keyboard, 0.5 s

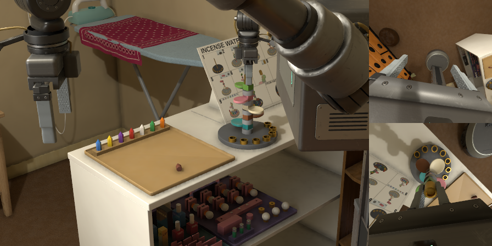R 193 693 1924, 0 100 0, 3 0 -100, 28. L -220 387 907, 0 100 0, 2 0 100, 110. Camera 1688, -1 40 92, 100 3 0

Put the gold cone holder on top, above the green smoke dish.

R> a1 e61 x27
